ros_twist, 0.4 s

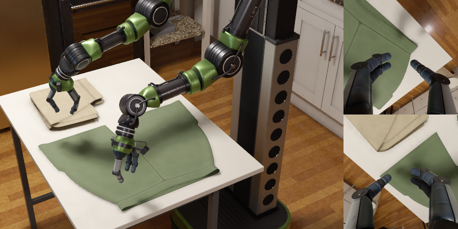R 680 -182 140, 0 0 -100, -84 54 0, 41, tips 0 -29 146, 12 28 147, -12 28 147. L 637 245 115, 0 0 -100, 83 56 0, 41, tips 0 30 146, 12 -29 147, -12 -29 147. Base. Camera 1206 1531 1287, -42 -72 -56, -86 50 0

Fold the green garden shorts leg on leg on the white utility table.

right_twist: {linear: {x: 0.032, y: 0.016, z: -0.002}, angular: {x: -0.01, y: 0.01, z: 0.38}}
right_gripper: {position: 0.041}
right_thumb: {thumb_x: 0.000, thumb_y: 0.000, thumb_z: 0.000}
right_index: {index_x: 0.000, index_y: 0.000, index_z: 0.000}
right_middle: {middle_x: 0.000, middle_y: 0.000, middle_z: 0.000}
left_twist: {linear: {x: 0.011, y: 0.010, z: -0.011}, angular: {x: -0.01, y: 0.00, z: -0.37}}
left_gripper: {position: 0.041}
left_thumb: {thumb_x: 0.000, thumb_y: 0.000, thumb_z: 0.000}
left_index: {index_x: 0.000, index_y: 0.000, index_z: 0.000}
left_middle: {middle_x: 0.000, middle_y: 0.000, middle_z: 0.000}
cmd_vel: {linear: {x: 0.000, y: 0.000}, angular: {z: 0.000}}
